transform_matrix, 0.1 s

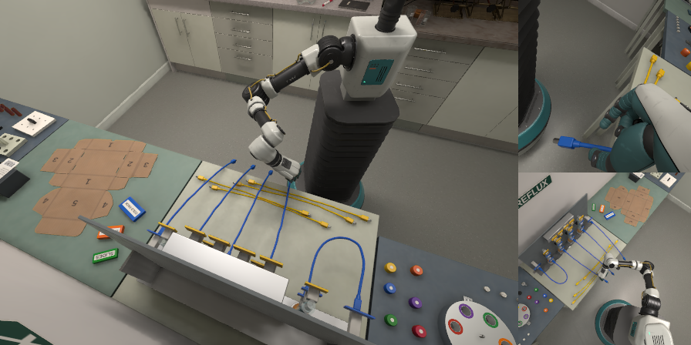R 356 -322 866, -19 7 -98, 30 96 1, 15, tips 15 26 124, 15 68 125, 7 43 74, -10 40 66, -22 39 59. Base. Camera 914 -405 1679, -57 -5 -82, -3 100 -4
matrix: -0.937 0.296 -0.185 0.356 0.289 0.955 0.065 -0.322 0.196 0.007 -0.980 0.866; gripper: 0.015; thumb: 0.015 0.026 0.124; index: 0.015 0.068 0.125; middle: 0.007 0.043 0.074; ring: -0.010 0.040 0.066; little: -0.022 0.039 0.059
base: 0.000 0.000 0.000

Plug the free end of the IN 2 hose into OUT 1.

matrix: -0.963 0.195 -0.187 0.340 0.191 0.981 0.039 -0.321 0.191 0.002 -0.982 0.856; little: -0.021 0.039 0.059
